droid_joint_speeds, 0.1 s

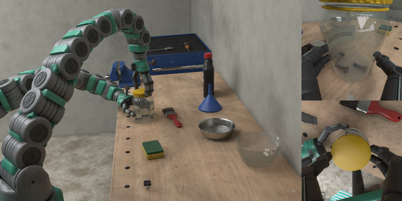R joints 12 15 -8 10 11 32 111, 718 -208 1026, 0 0 -100, -35 -94 0, 78, tips 0 -50 145, 12 45 147, -12 45 147. L joints -36 25 22 9 62 32 -25, 719 -194 924, -17 -96 -22, -98 18 1, 90, tips 0 55 146, 12 -52 147, -12 -51 146. Camera -549 -1213 1570, 75 57 -35, 58 -81 -7

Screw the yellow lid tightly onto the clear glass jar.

[0.00, 0.00, 0.00, 0.00, 0.00, 0.00, 0.00, 0.37, 0.000, -0.014, 0.001, 0.000, 0.014, 0.001, 0.000, 0.010, -0.003, 0.00, 0.00, 0.00, 0.00, 0.00, 0.00, 0.00, 0.28, 0.000, 0.014, 0.000, 0.000, -0.009, -0.004, 0.000, -0.009, -0.004]
